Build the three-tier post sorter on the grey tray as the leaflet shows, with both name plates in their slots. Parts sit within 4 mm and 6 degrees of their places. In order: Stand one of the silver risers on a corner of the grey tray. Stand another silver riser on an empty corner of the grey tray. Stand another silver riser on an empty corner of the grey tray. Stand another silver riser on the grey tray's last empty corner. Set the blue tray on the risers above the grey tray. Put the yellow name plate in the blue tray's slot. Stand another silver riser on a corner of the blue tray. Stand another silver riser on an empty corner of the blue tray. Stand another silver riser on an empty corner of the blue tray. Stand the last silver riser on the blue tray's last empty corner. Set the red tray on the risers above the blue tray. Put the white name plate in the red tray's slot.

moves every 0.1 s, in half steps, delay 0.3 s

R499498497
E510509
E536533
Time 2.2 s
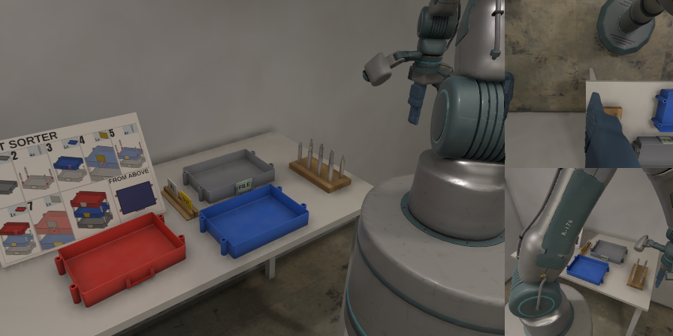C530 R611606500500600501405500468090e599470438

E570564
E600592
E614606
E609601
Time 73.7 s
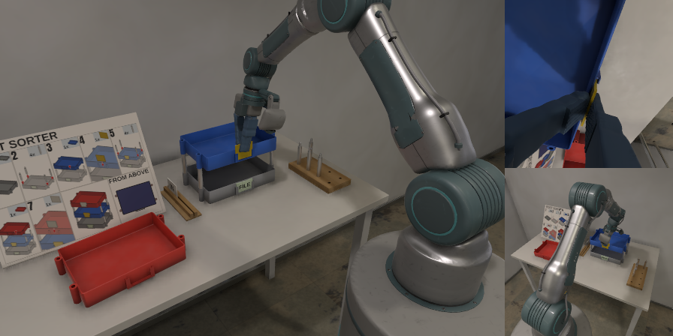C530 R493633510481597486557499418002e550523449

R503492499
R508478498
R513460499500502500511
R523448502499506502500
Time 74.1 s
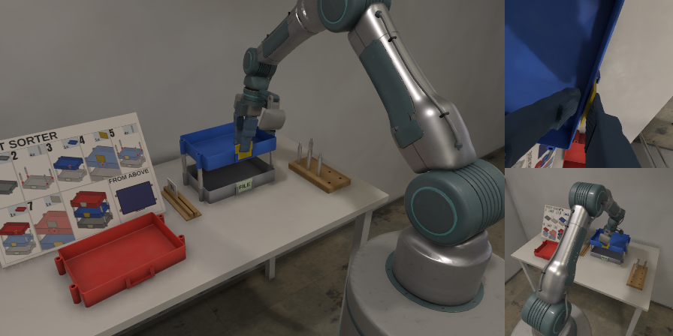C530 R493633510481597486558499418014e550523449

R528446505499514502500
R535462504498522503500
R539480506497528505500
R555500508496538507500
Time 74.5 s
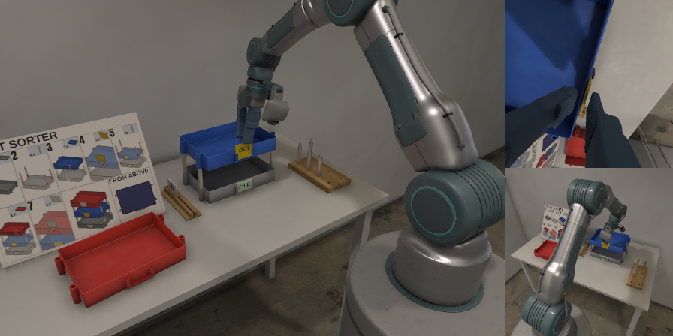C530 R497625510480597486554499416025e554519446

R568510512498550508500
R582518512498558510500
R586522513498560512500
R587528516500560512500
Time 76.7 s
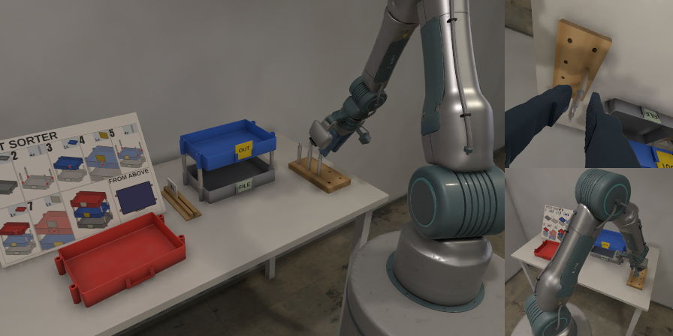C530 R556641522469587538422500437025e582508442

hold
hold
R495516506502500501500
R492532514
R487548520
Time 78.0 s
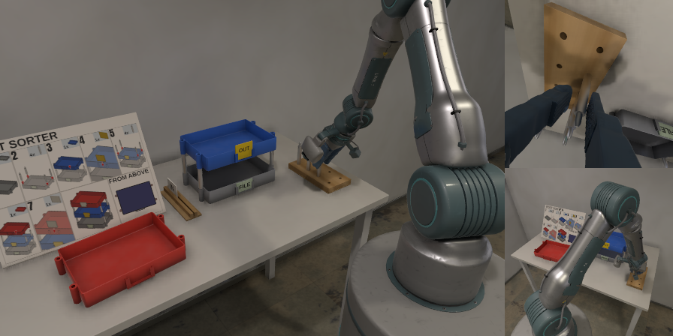C530 R552656529469586539422500437025e579519455

R500498497500500500475
hold
R501498498
hold
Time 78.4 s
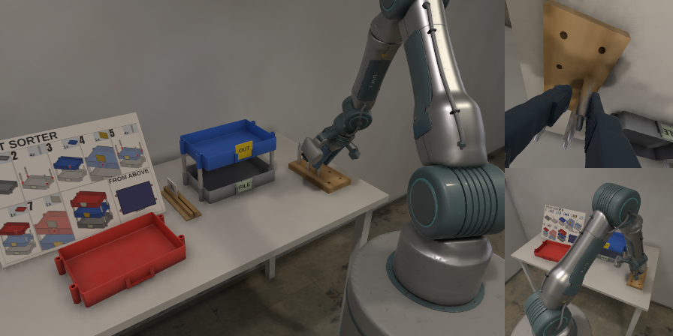C530 R552656529469586539422500437025e579519456

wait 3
R501498498
R501494498
R501478498
R498458499
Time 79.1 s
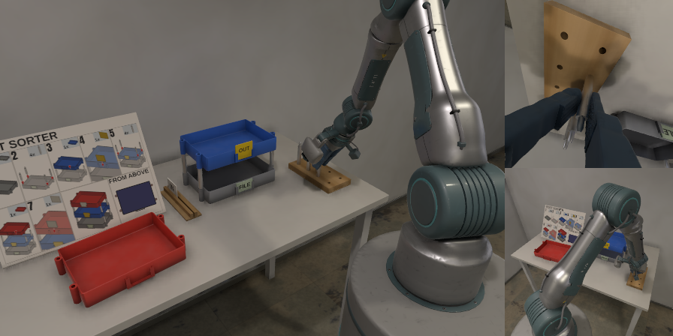C530 R552656530469586539422500437013e579519456

R489444494
R478438490
R453432482500498500500
R432428479
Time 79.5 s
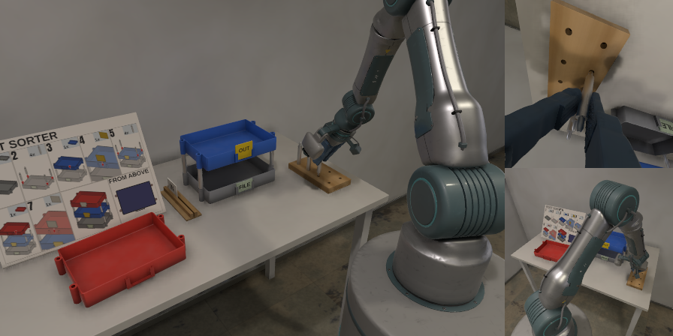C530 R552650530468586539422500437013e580515451

R418428475500496500500
R415428472500496500500
R412428471500496500500
R414428472500496500500
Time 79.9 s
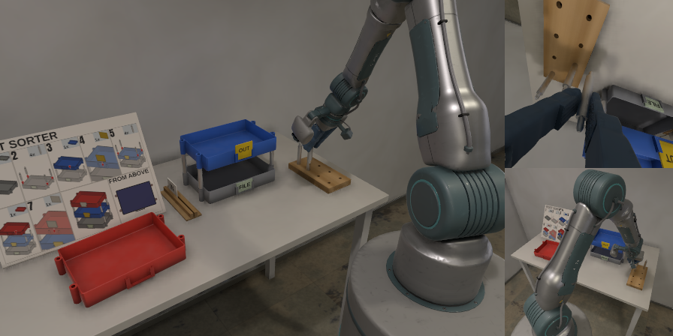C530 R539636526468586539423501436013e575508440

R414430474499496502500
R413430475499496502500
R409434476499494501500
R405440480500494500500
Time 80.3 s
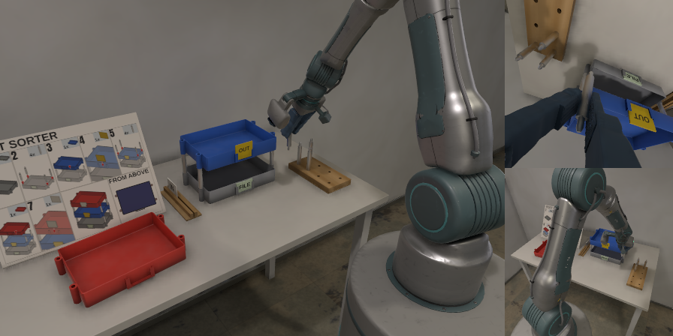C530 R521621520467586538425501434013e570503430

R400450485
R394458491500496500500
R390472497500494503500
R390482502500494503500
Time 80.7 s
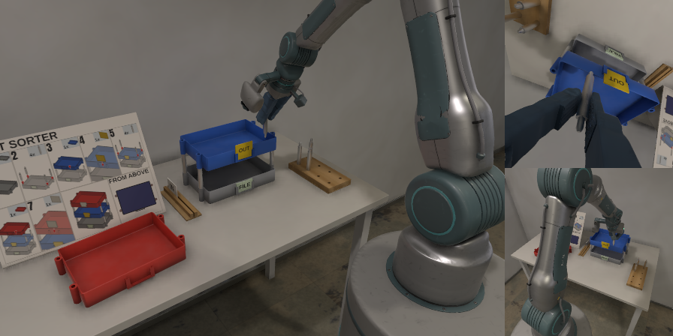C530 R502609516466587537427501432013e565502425

R390494510500494503500
R388500513501494501500
R390508516501494501500
R391510516
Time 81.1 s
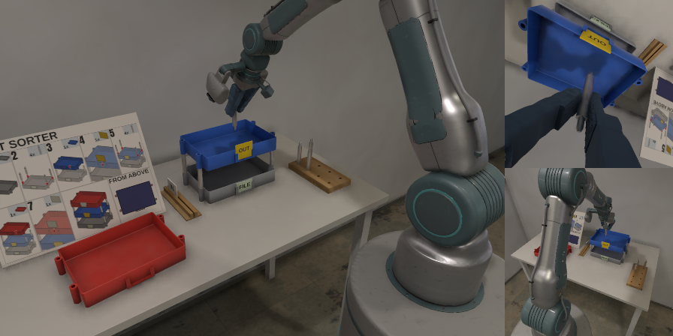C530 R478606517465587535430500429013e555507428

R393512515500496503500
R402514515501494501500
R423518511
R449522509501496501500
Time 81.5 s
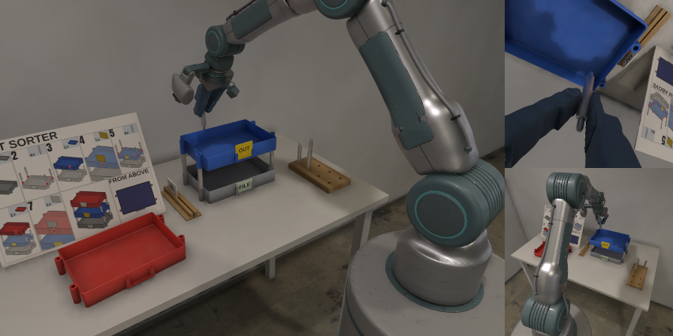C530 R455608520464587534432501427013e541518435

R477526504
R496526501
R502516499
R503504497
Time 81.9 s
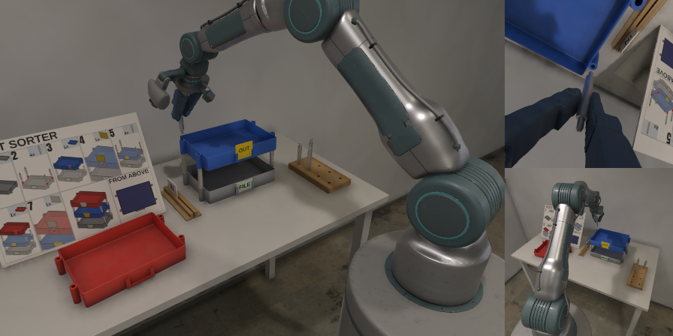C530 R443613523463587533434501425013e533526439

hold
R504498499
hold
hold
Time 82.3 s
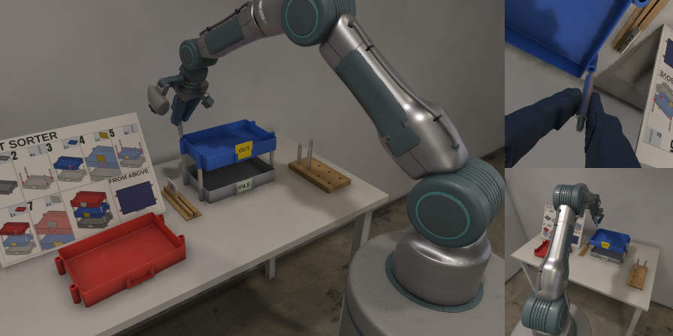C530 R443616523463586534434501425013e532527440

hold
hold
hold
R506496498
R507496499
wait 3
R502496499
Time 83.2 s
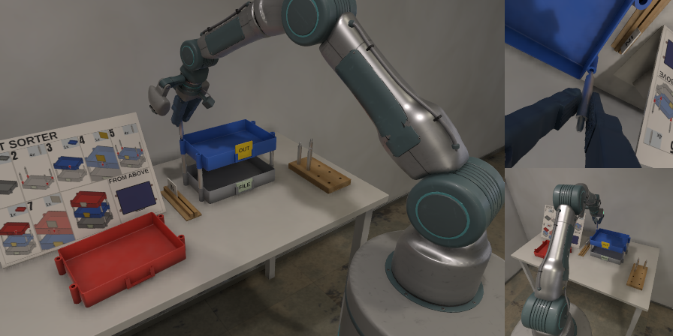C530 R443616523463587533434501425013e533527440

R500496497
R500500497
R503504497
R503506497
R503506497
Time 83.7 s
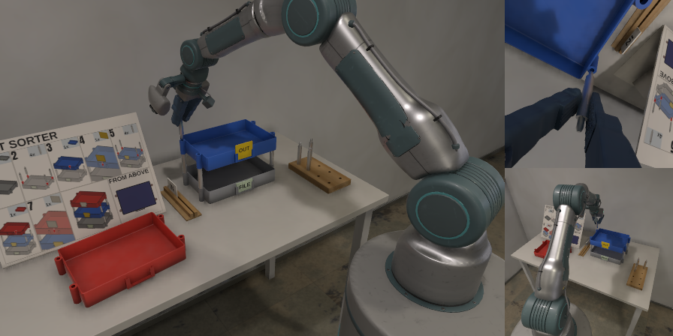C530 R443616523463587533434501425013e532527440

R502506499
R503508500
R503508500
R504508499
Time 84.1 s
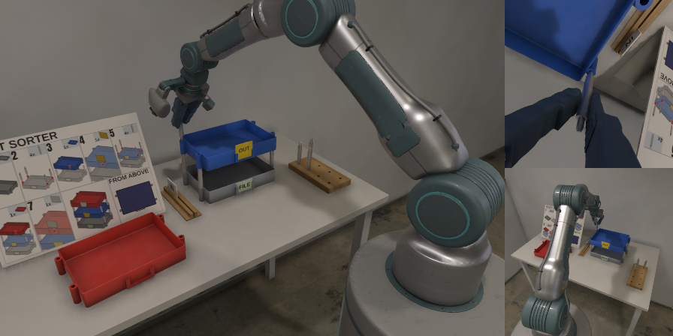C530 R443618522463587533434501425013e532528440

R503506497
R503506497
R503504497
hold
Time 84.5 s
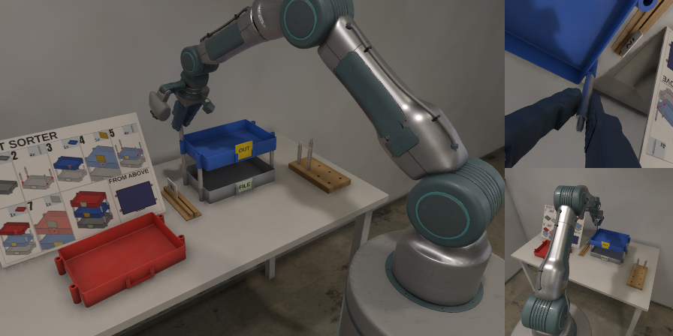C530 R443620523463586534434501425013e532528441

hold
R502498499500500500512
hold
hold
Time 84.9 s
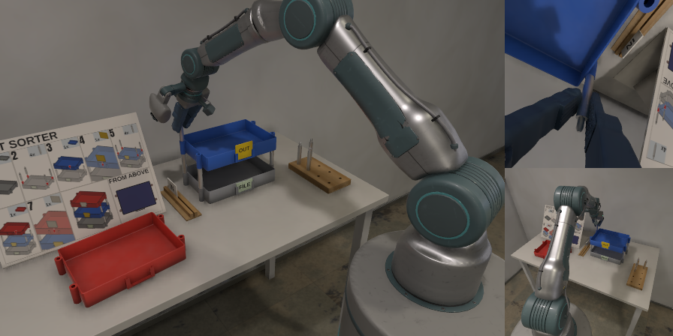C530 R443621523463586534434501425013e531529441

R504496499
R506490495
R508474485
R516454476
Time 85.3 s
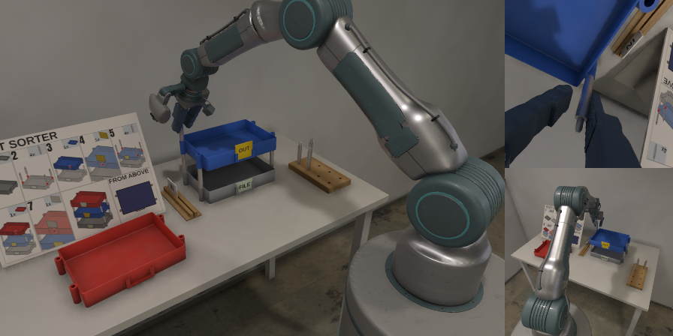C530 R443622523463587533434501425025e531529441

R526434469
R537426463
R546432452498502501500
R557450447
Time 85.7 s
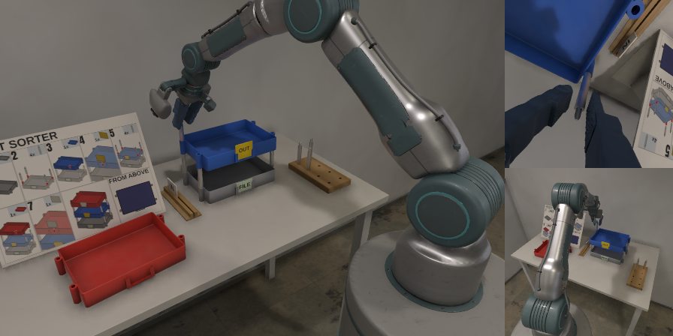C530 R446614519462586534434501425025e535523437

R569472455500502500500
R584494473500504500500
R598514495500506500500
R608528512500506500500
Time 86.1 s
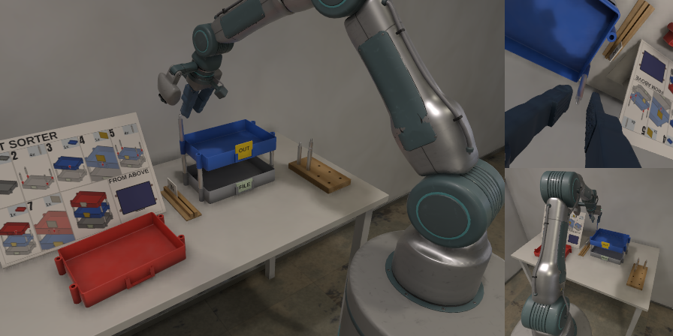C530 R457604509462586534433500426025e545511427

R610538521500504500500
R606542524500504500500
R606544526501506501500
R604544527501506501500
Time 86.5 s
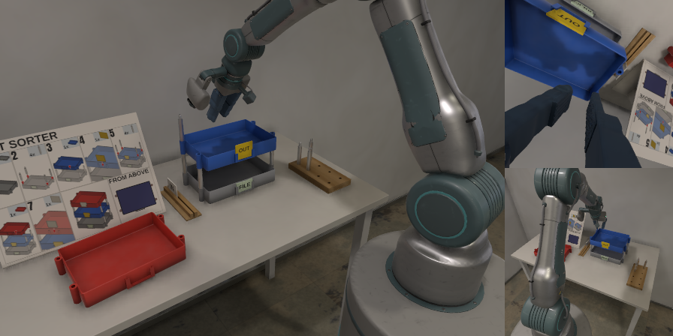C530 R477609510463586536431500428025e555506425

R605542528500506500500
R605542530500506500500
R605544529501506501500
R606544527
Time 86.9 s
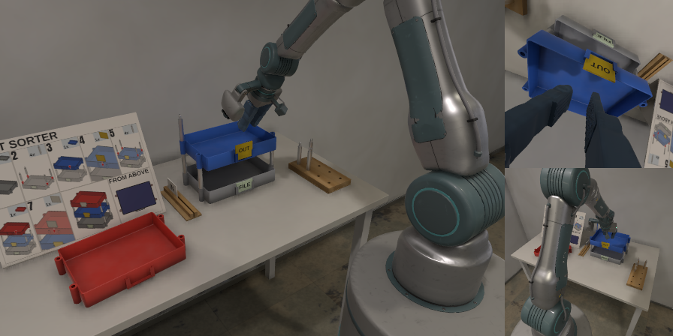C530 R498618516463585538428500431025e562505429

R605544528503504500500
R603544528503506500500
R603546525500506500500
R602544525500506500500
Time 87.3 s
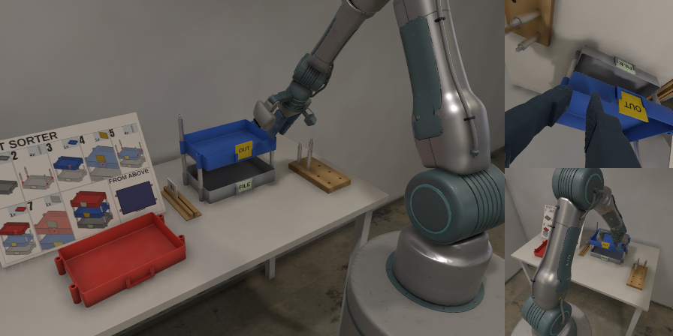C530 R520628523464584539426499433025e569506435

R599542526502506501500
R585536523
R564526516
R539516508501502498500
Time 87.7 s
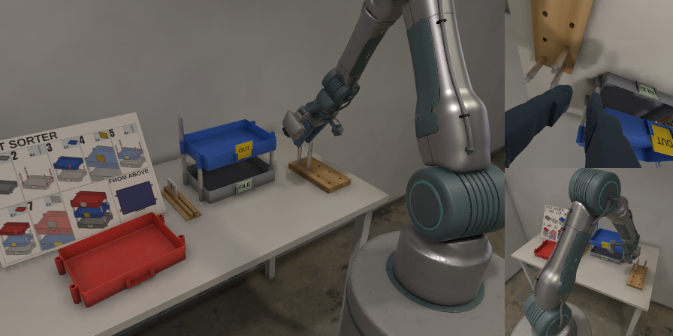C530 R541637529465584541423499436025e576510443

R517506504
R506500499
hold
hold
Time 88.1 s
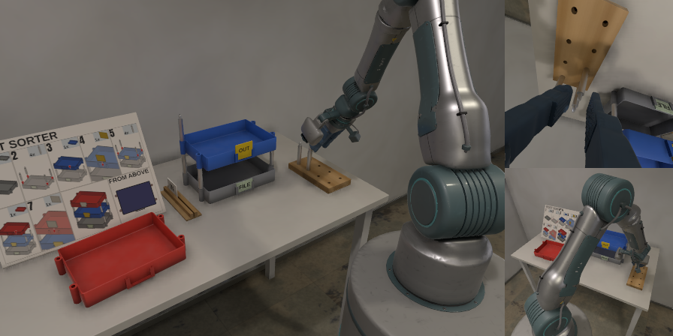C530 R550642531465584542422499437025e581512447

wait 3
R497500498
R495500496
hold
hold
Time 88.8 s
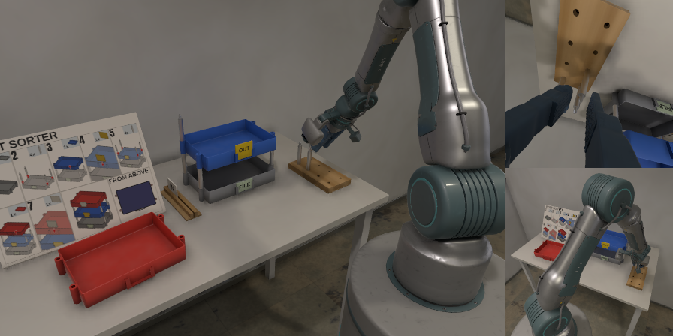C530 R550642531466584542422499437025e580512447

hold
R494512508
R488528516
R481544524
R482544526
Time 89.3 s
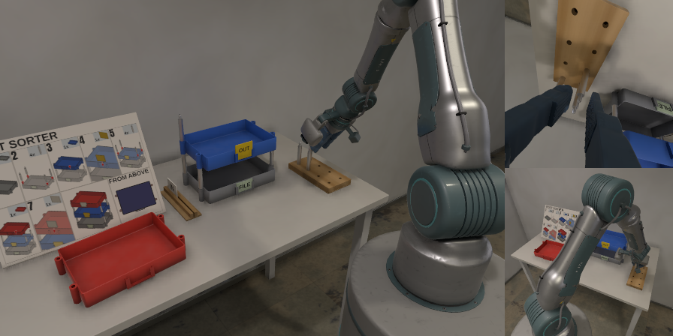C530 R550642531466584542422499437025e580513448

R484540523
R488532518503500500500
R490524513
R494516511
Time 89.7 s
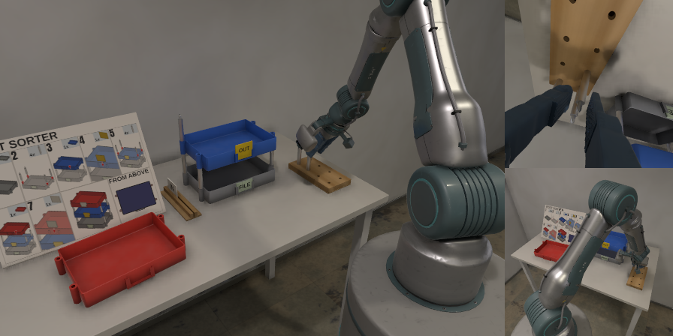C530 R546651537466584542422499437025e577520456

hold
hold
R500498497
R500498497500500500475
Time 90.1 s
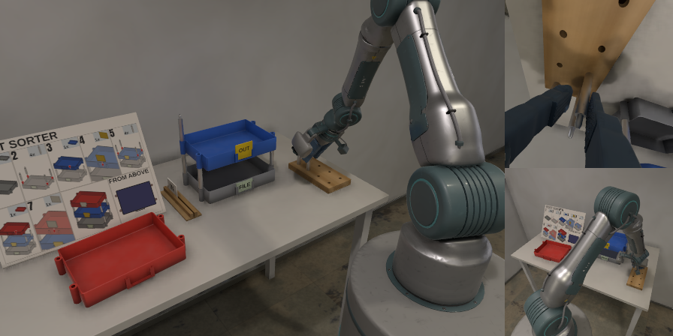C530 R545656540466584543422500437025e576523460

hold
R501498498
hold
hold
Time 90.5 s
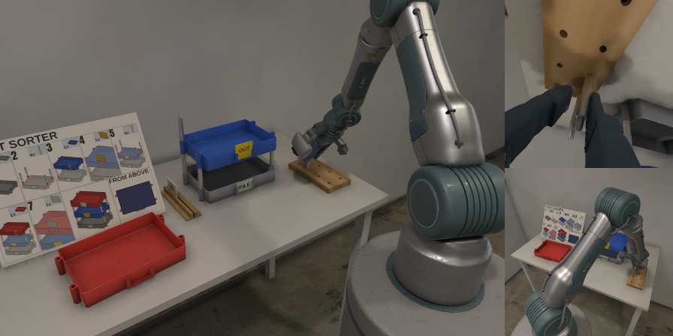C530 R545656540466584543422500437019e576523460

hold
R501498498
hold
R501494498
R501478498
R500460497
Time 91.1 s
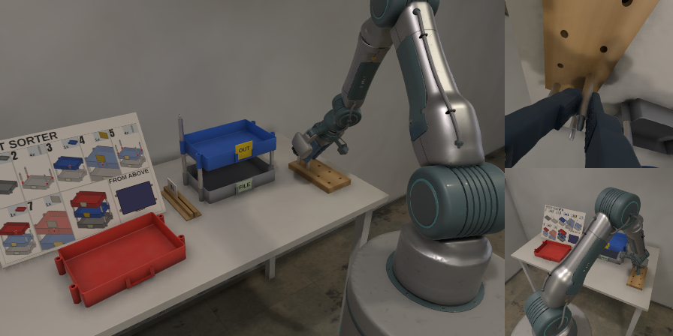C530 R545656540466584543422500437012e576523460

R494444498500502500500
R485434496
R469422494500504500500
R455412493500508500500
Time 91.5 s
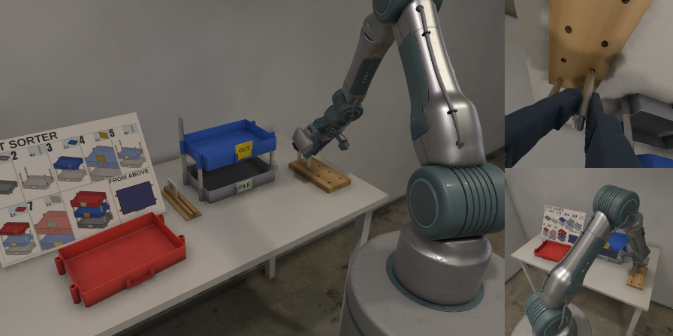C530 R545649540466584543422500438012e577520456

R445406493501510498500
R442406494501510498500
R437410499500510500500
R434416507497510500500
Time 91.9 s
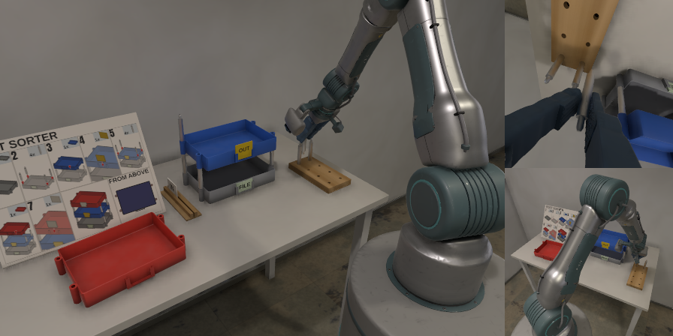C530 R536632539468584545419500441012e574511445

R428424521498508499500
R423434534500508500500
R421456550502508501500
R422474562502506501500
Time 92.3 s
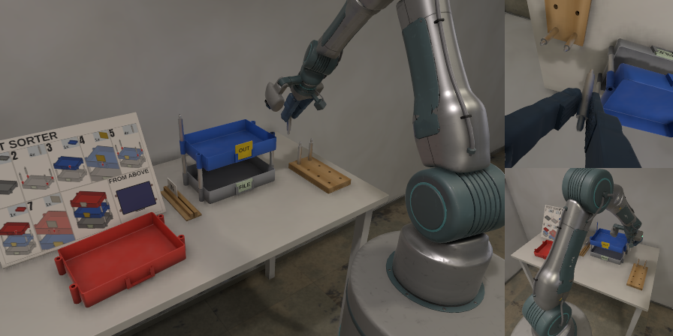C530 R522615541471584546415500447012e569508438

R426492570502506501500
R432500569
R449510554
R466518536502502501500
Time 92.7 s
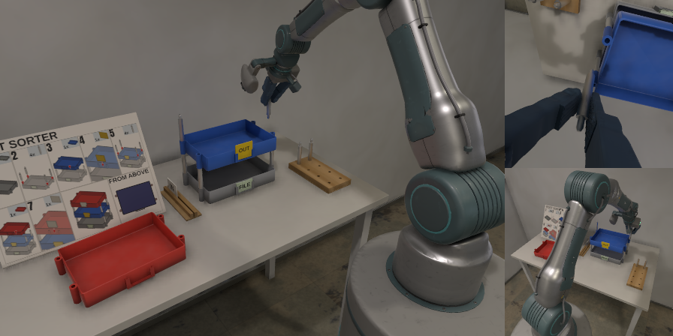C530 R506609553474584547413501451012e561515445

R484522516
R496524503
R504516497
R504508497
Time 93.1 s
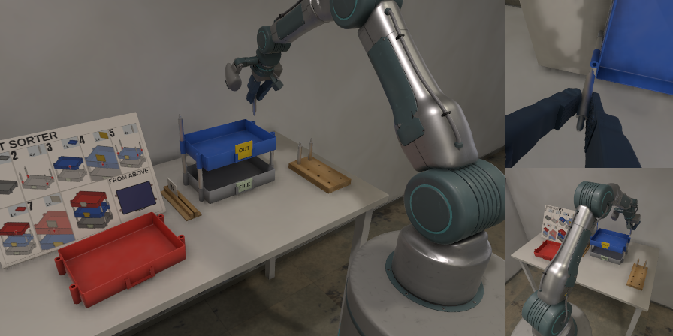C530 R498613562475584548412501452012e555523452

hold
hold
hold
hold
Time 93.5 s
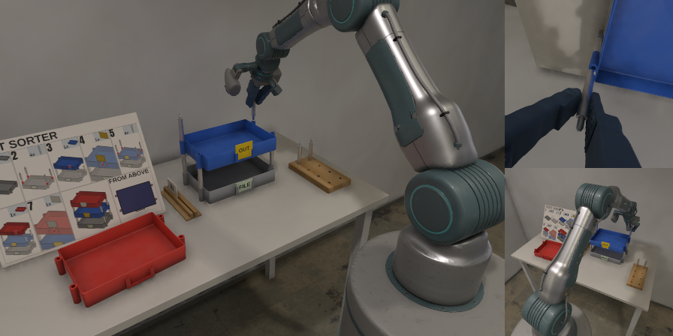C530 R498616562474584548412501452012e555524453

hold
R504496497
R505496498
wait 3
R499498497
R498498495
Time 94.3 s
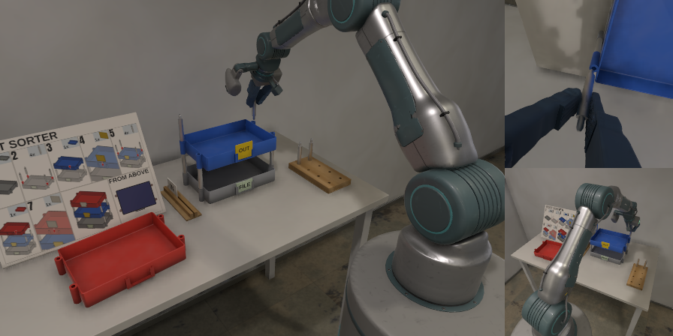C530 R498616562474584548412501452012e555524453

R498500495
R500502496
R501506498
R501508498
R501508498
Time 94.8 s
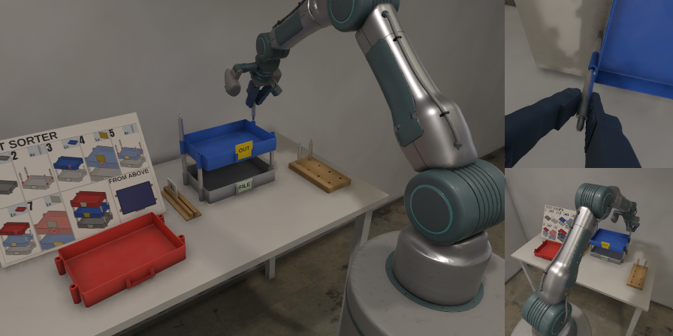C530 R498616561474584548412501452012e555524453

R502508496
R502508496
R502508496
R501506498
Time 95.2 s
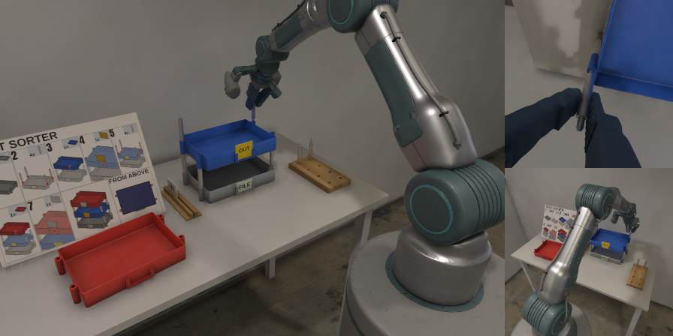C530 R498618562474584548412501452012e554525453

R503506499
R503506499
hold
R502498496
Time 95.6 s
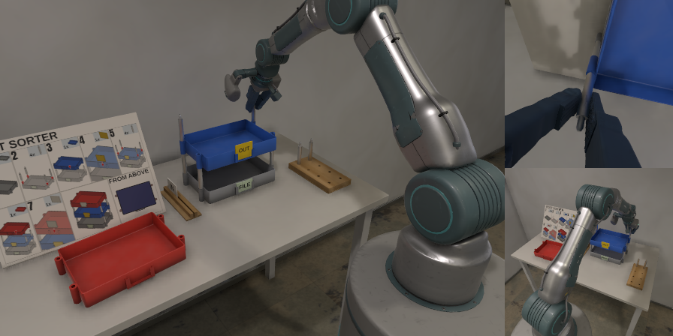C530 R498620561474584548412501452012e554525454

R502498496
hold
hold
R501498498499500502512
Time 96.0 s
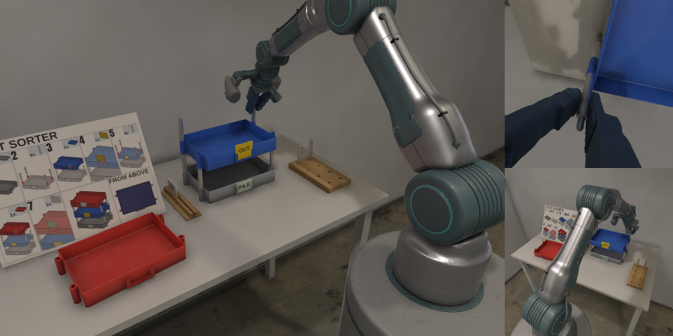C530 R498621561474584548412501452012e554525454

hold
R503498499500500500500
hold
R502494496
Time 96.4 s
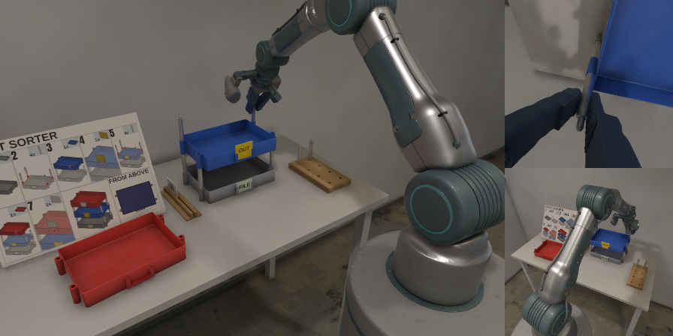C530 R498621561474584548412500452018e554525454

R502484488
R503468477
R509446466
R519430460
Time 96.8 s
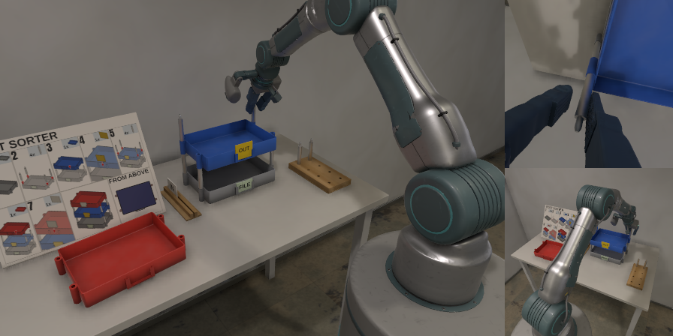C530 R498621561474584548412500452025e554525453

R525428466
R529440477498500499500
R533466486
R540490494496500498500
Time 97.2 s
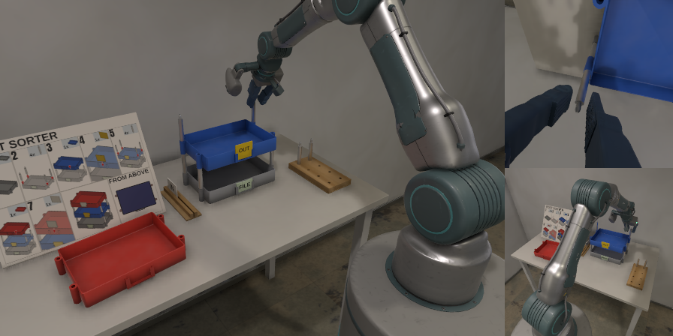C530 R500610555474583549412500452025e558516445

R557518495
R574538495496500500500
R583554493494500499500
R585562494495500497500
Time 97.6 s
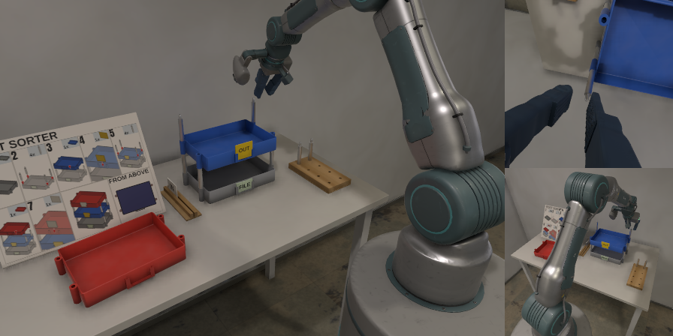C530 R507605552475584547412500452025e562513443

R585568494495500497500
R583568493495500497500
R583566493
R582566492496500498500
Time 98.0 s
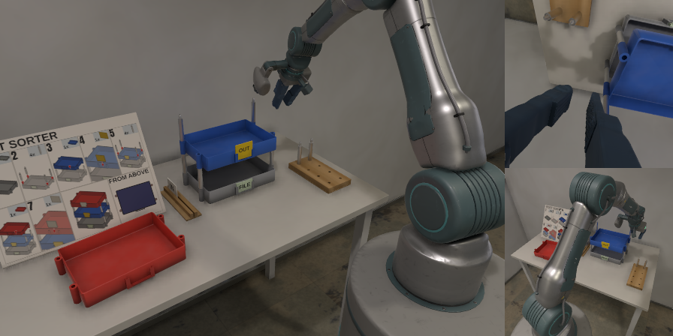C530 R524617551475586544412500452025e568513446

R579564493495500497500
R574560494
R556546497496500498500
R539530496
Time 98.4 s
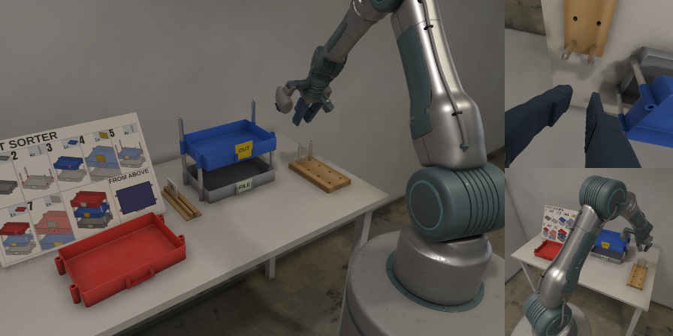C530 R541631550476588541412499452025e574516451

R518514496
R507506495
hold
hold
